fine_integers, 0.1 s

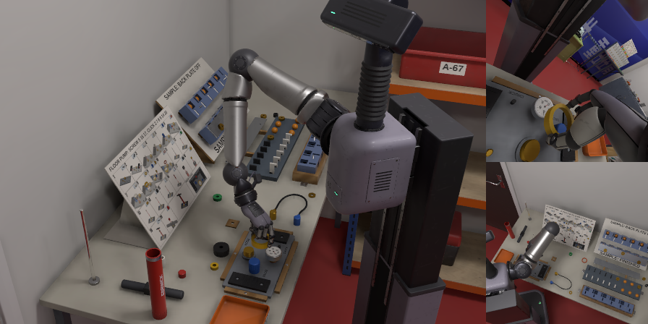R 253 -152 99, 0 -1 -100, -43 90 -1, 34, tips 13 8 105, 13 71 106, 5 37 53, -8 36 46. Base. Camera 654 1021 1126, -24 -81 -53, -96 28 0
25263,-15151,9859,-6928,30623,-218,3413,1278,759,10472,1312,7115,10554,539,3749,5260,-829,3603,4632,0,0,0

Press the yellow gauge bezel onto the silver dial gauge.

21909,-14289,8213,-9305,29975,-200,1883,1330,1555,10447,1352,6357,10539,539,3701,5301,-827,3607,4624,-17,10,3
